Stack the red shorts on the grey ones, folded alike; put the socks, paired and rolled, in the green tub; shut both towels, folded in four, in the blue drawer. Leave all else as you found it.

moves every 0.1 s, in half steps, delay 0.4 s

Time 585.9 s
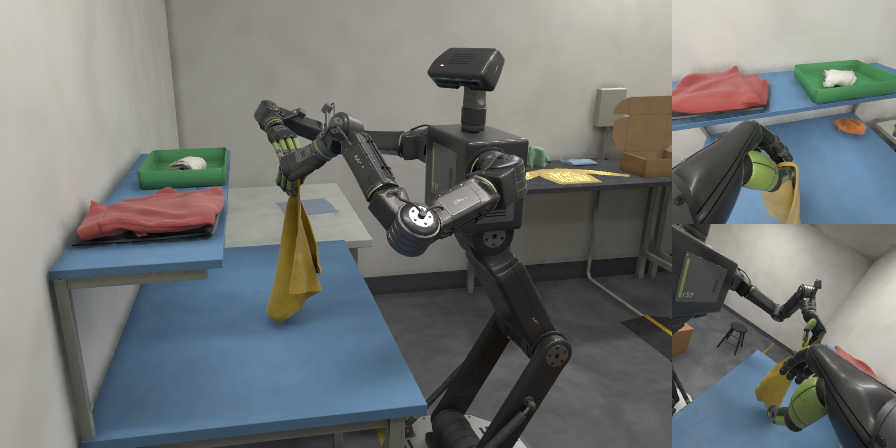C519 R468594665526591467525460412047t515516625i521578625m504578626r487578622l472580610e507588734 L470592603485583555596499527003t515462625i521444625m504445625r488450622l473448609e537597531

R503516512507532493500 L494494505497476498500
R505516511509534491500 L494496508498476496500
R504514508507534490500 L493494507498476499500
R505514506507534490500 L494496505498476499500
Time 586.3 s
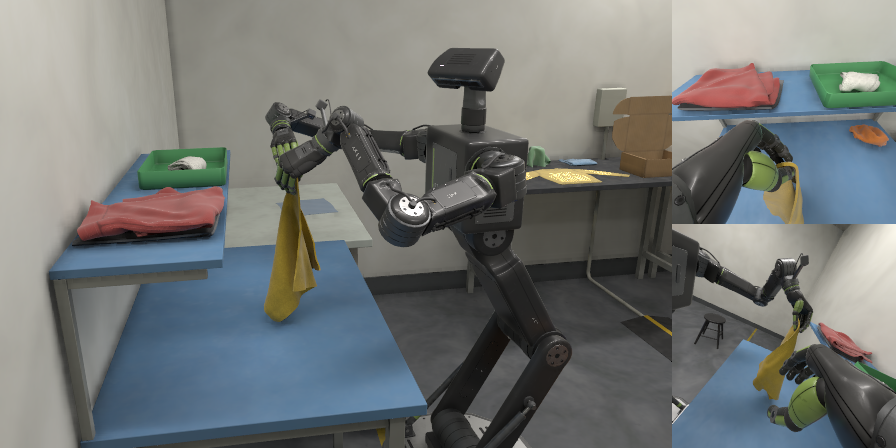C519 R468597669524591466499465406047t515516625i521578625m504578626r487578622l472580610e515588743 L468591605478584550590498544003t515462625i521444625m504445625r488450622l473448609e533593535

R505516504509534491500 L494496505497476498500
R503514502506532492500 L495494506497476498500e484468526
R502514501501532491500 L495494506500474497500e488458521
R503516500494532491500 L494494505500476497500e488456526
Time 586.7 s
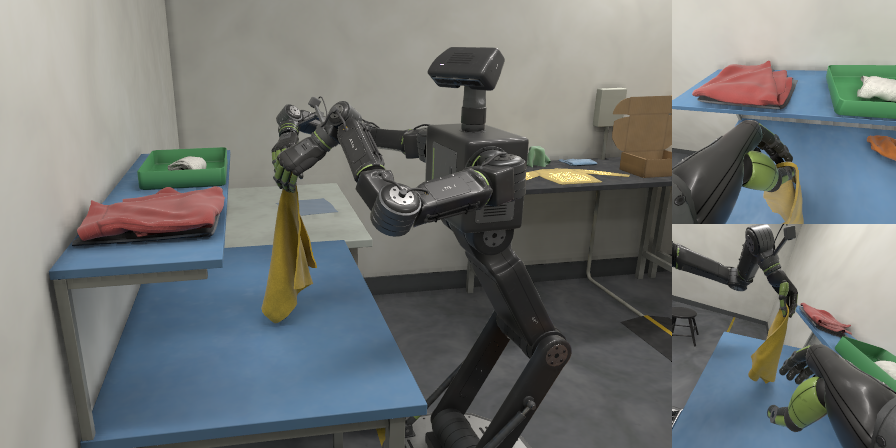C519 R468601671522591465473471408047t515516625i521578625m504578626r487578622l472580610e522588750 L465591606470585544580497560003t515462625i521444625m504445625r488450622l473448609e529589541

R503518500489530492500 L493494507497476498500e490458525
R503522500486530492500 L493496507497476498500e491456530
R502520497485532494500 L493494507498476499500e493460527
R504524495485532494500 L493496507500476497500e492462531
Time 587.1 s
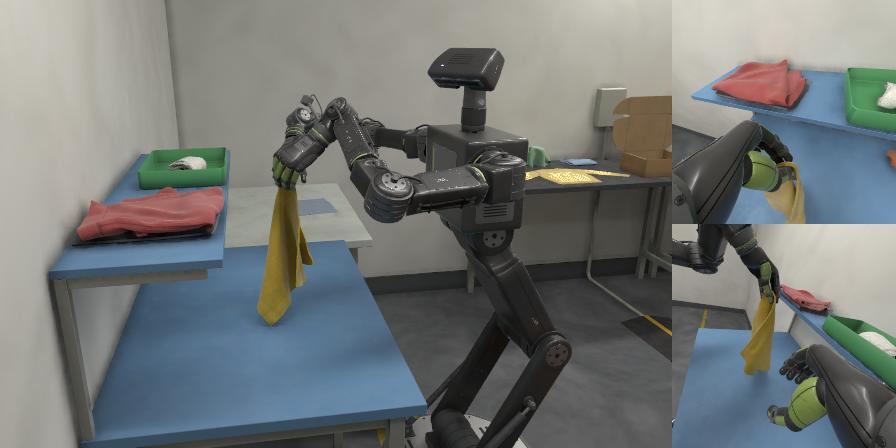C519 R468605672520591464452477415047t515516625i521578625m504578626r487578622l472580610e528587754 L463590607465586537569497572003t515462625i521444625m504445625r488450622l473448609e525583546

R503520492485530494500 L494492508500476497500e493460537
R501524491483530493500 L494494505497476498500e495462538
R500524490483530493500 L494496505497476498500e496464539
R501524488483532493500 L493494507500476497500e497464542
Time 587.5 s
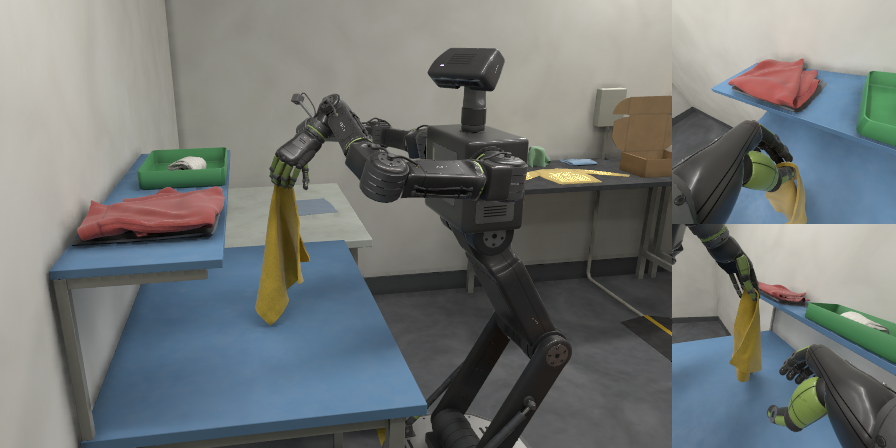C519 R468610672515586450430474434047t515516625i521578625m504578626r487578622l472580610e536588759 L460590609460587527553497585003t515462625i521444625m504445625r488450622l473448609e524574552

R502526487485532494500 L493494507500476497500e498468543
R502522487485530494500 L493494507498476499500e500470544
R502520487486526492500 L494496505498480499500e499472546
R502518487487522493500 L496496505498482499500e501478540
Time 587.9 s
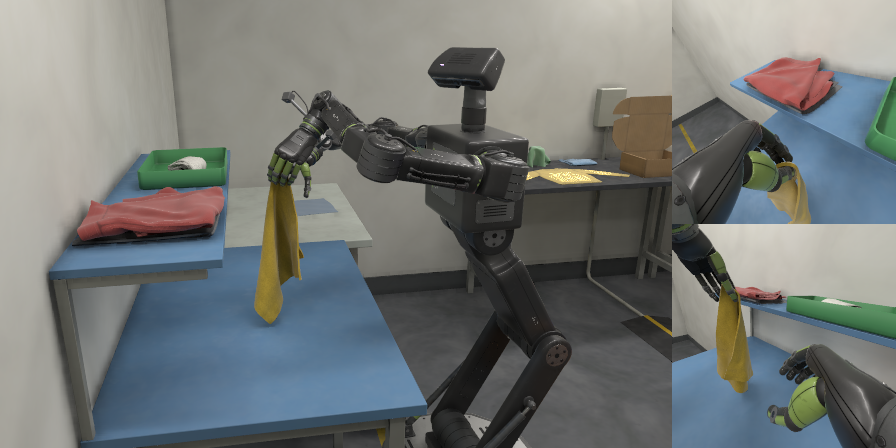C519 R467615670506578437415471456047t515516625i521578625m504578626r487578622l472580610e542587762 L458589610457589518536498593003t515462625i521444625m504445625r488450622l473448609e523565560

R503516485489522495500 L498496503498484499500
R504516484489524495500 L495494504498482499500e501486543
R502516484487524493500 L494494505500482497500
R502518484486526495500 L494494505500480497500
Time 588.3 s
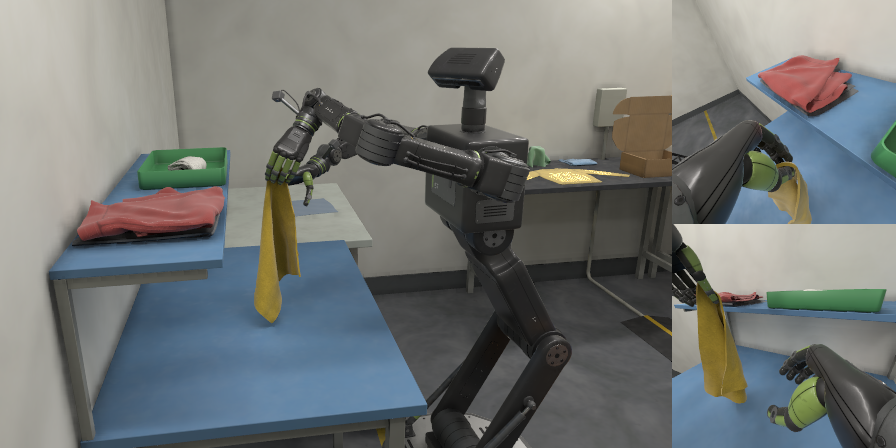C519 R467620667495570429406472479047t515516625i521578625m504578626r487578622l472580610e544588763 L456589612456589510519498598003t515462625i521444625m504445625r488450622l473448609e523559569

R501520481485530494500 L494496505498478499500
R502518477483532493500 L495498504498482499500
R502516477485532494500
R505516476485530494500
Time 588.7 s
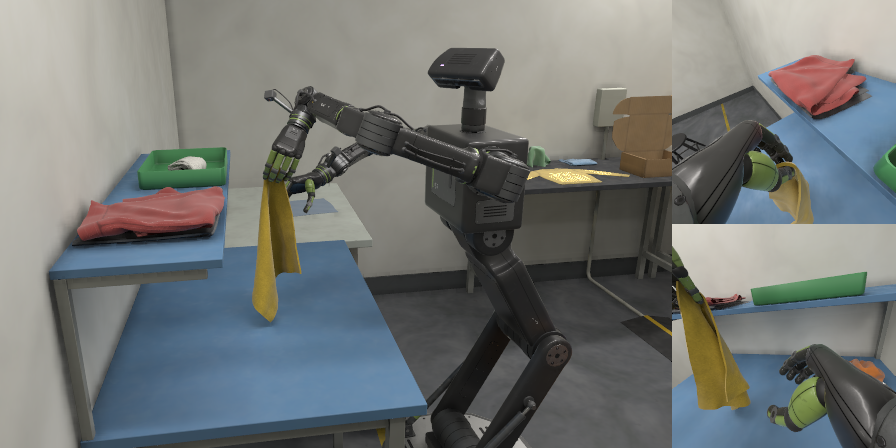C519 R466624664486564424403476497047t515516625i521578625m504578626r487578622l472580610e543590762 L454588613457590503506499600002t515462625i521444625m504445625r488450622l473448609e523556578

R506514475483530493500
R507512473483530493500 L504496498t500499499
R507512473485530494500
R506510475485532494500
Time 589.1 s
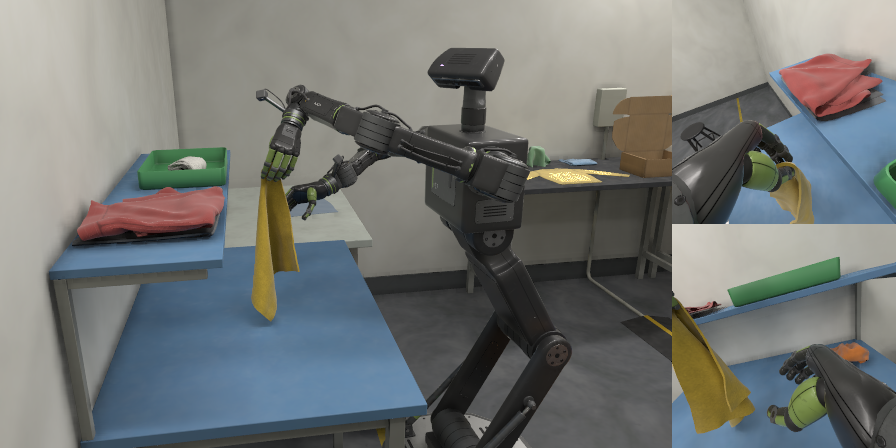C519 R466629660471555422404482522047t515516625i521578625m504578626r487578622l472580610e538598759 L452588614458591497494500600002t515462625i521444625m504445625r488450622l473448609e522557586

R507508473485532494500
R509506467488532496500
R514506463492532501500
R518504458494534505500
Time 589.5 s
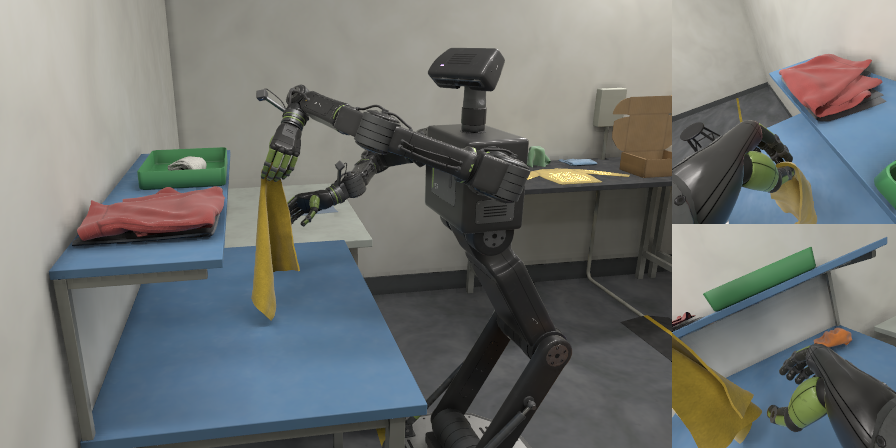C519 R466632655456547423411492545047t515516625i521578625m504578626r487578622l472580610e532610752 L453588614458591497494500600002t515462624i521444625m504445625r488450622l473448609e522556586

R522504452495534506500e484584392
R526502447495534506500e497586377
R528502444495534506500e509578371
R522500456496526505500e511550402
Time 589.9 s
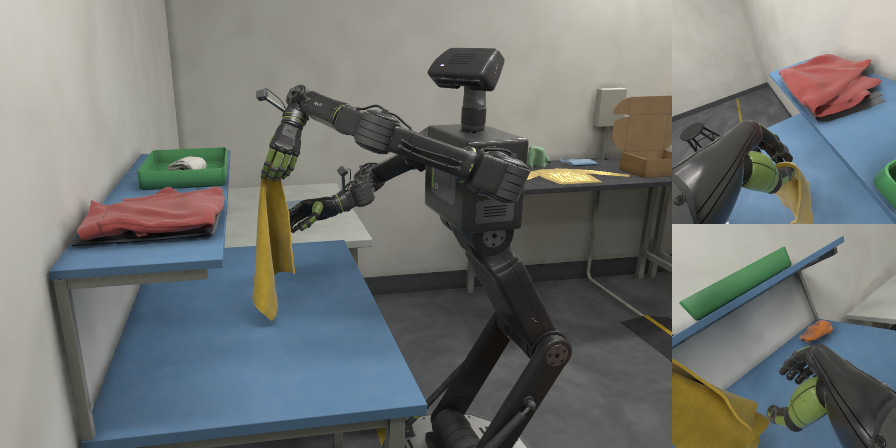C519 R467633649440541432425499566047t515516625i521578625m504578626r487578622l472580610e526625738 L452588614458591497494500600002t515462624i521444625m504445625r488450622l473448609e522556586

Re507520456
hold
R502500501500500500500
R503498500
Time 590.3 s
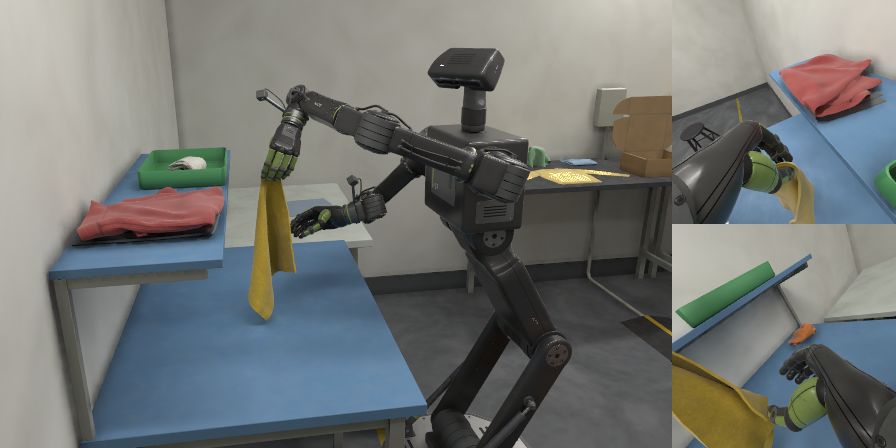C519 R471634639422535448445500583047t515516625i521578625m504578626r487578622l472580610e525643713 L452588614458591497494500600002t515462624i521444625m504445625r488450622l473448609e522556586

hold
hold
hold
hold
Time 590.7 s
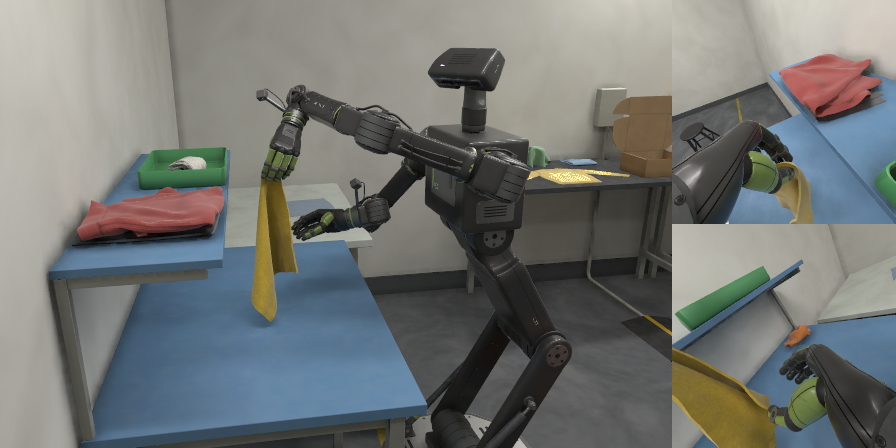C519 R472634636419534452449500586047t515516625i521578625m504578626r487578622l472580610e526646707 L453588614458591497494500600002t515462624i521444625m504445625r488450622l473448609e522557586

hold
hold
hold
hold
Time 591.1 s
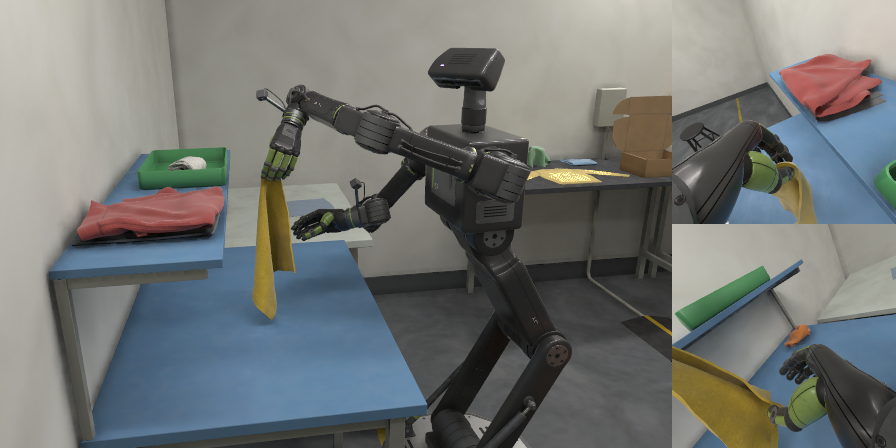C519 R472634636419535452449500586047t515516625i521578625m504578626r487578622l472580610e526646707 L452588614458591497494500600002t515462624i521444625m504445625r488450622l473448609e522556586

hold
hold
hold
hold
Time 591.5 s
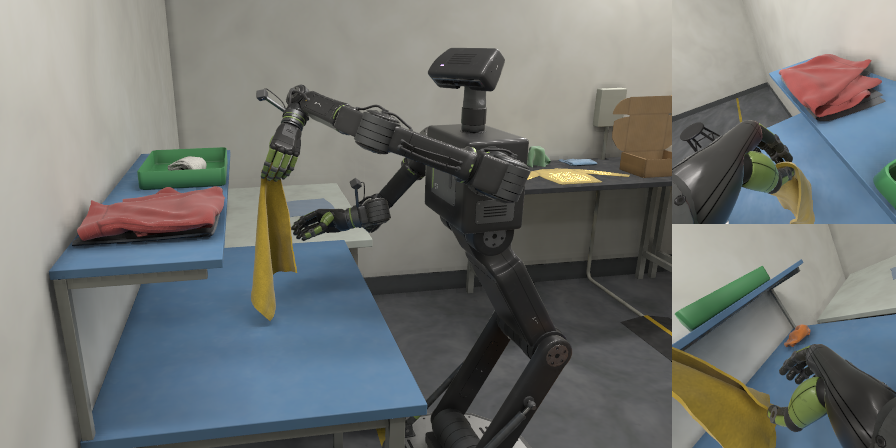C519 R472634636419535452449500586047t515516625i521578625m504578626r487578622l472580610e526646707 L452588614458591497494500600002t515462624i521444625m504445625r488450622l473448609e522556586

hold
hold
hold
hold
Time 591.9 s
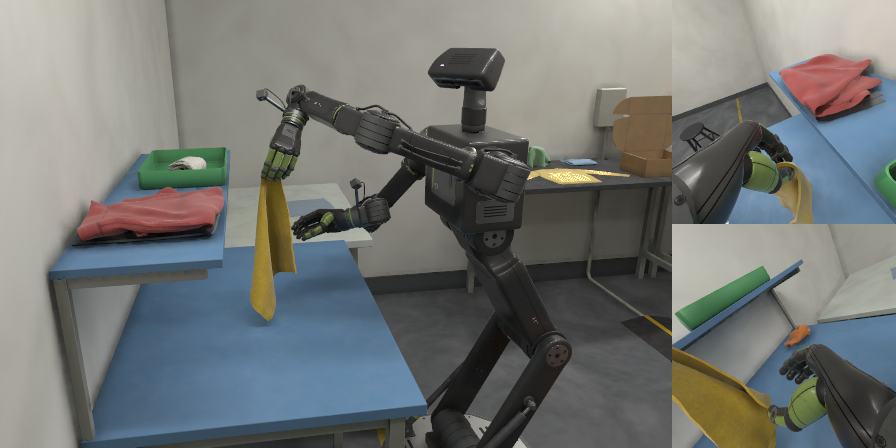C519 R472634636419535452449500586047t515516625i521578625m504578626r487578622l472580610e526646707 L452588614458591497494500600002t515462624i521444625m504445625r488450622l473448609e522556586

hold
hold
hold
hold
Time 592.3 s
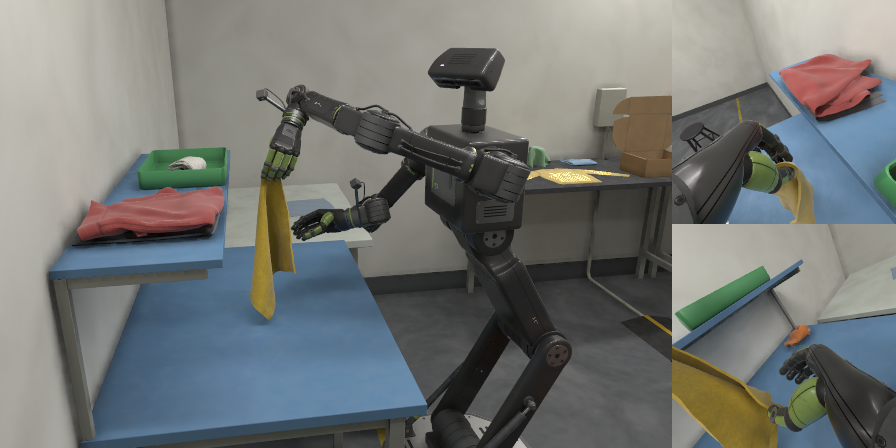C519 R472634636419535452449500586047t515516625i521578625m504578626r487578622l472580610e526646707 L452588614458591497494500600002t515462624i521444625m504445625r488450622l473448609e522556586

hold
hold
hold
hold
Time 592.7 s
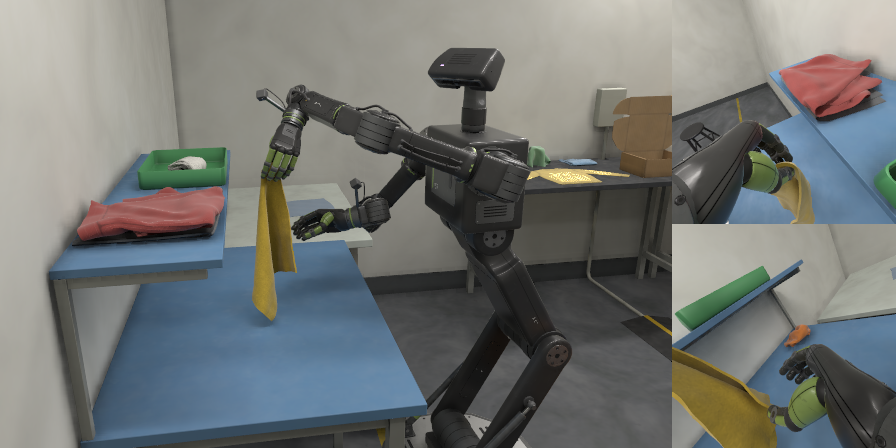C519 R472634636419535452449500586047t515516625i521578625m504578626r487578622l472580610e526646707 L452588614458591497494500600002t515462624i521444625m504445625r488450622l473448609e522556586

hold
hold
hold
hold
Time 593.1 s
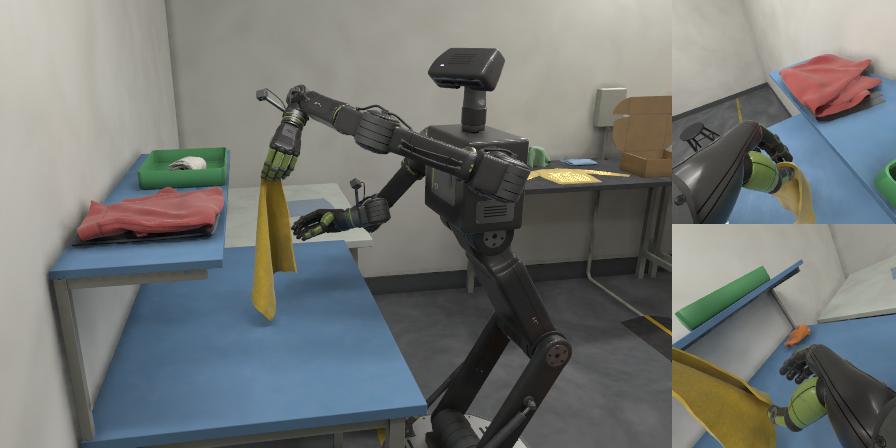C519 R472634636419535452449500586047t515516625i521578625m504578626r487578622l472580610e526646707 L452588614458591497494500600002t515462624i521444625m504445625r488450622l473448609e522556586

hold
hold
hold
hold
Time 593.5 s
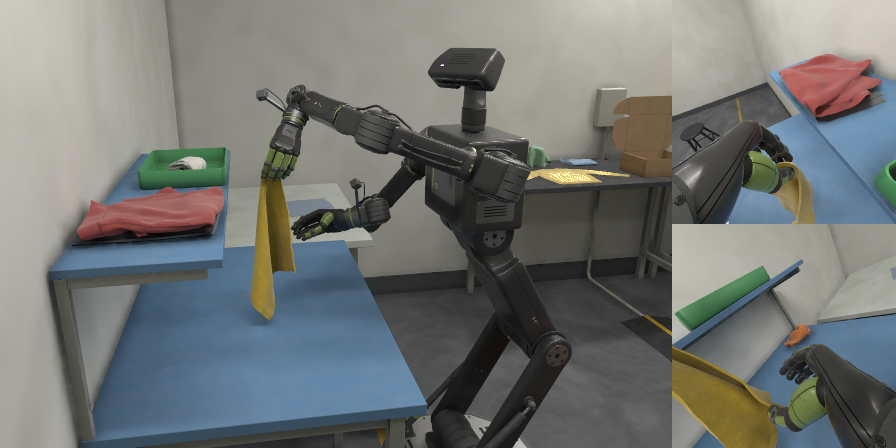C519 R472634636419535452449500586047t515516625i521578625m504578626r487578622l472580610e526646707 L452588614458591497494500600002t515462624i521444625m504445625r488450622l473448609e522556586

hold
hold
hold
hold
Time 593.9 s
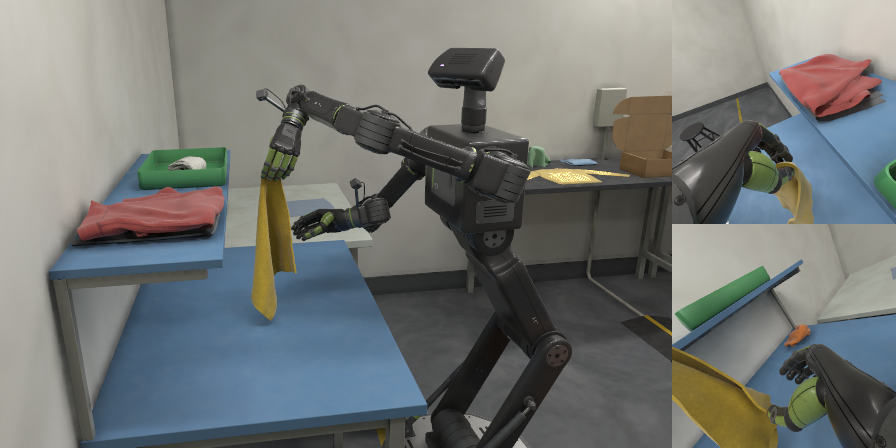C519 R472634636419535452449500586047t515516625i521578625m504578626r487578622l472580610e526646707 L452588614458591497494500600002t515462624i521444625m504445625r488450622l473448609e522556586

hold
hold
hold
hold
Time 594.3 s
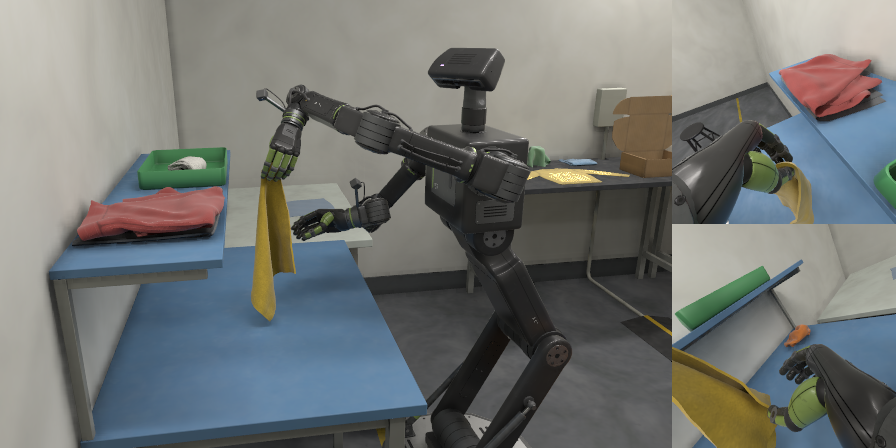C519 R472634636419535452449500586047t515516625i521578625m504578626r487578622l472580610e526646707 L452588614458591497494500600002t515462624i521444625m504445625r488450622l473448609e522556586

hold
hold
hold
hold
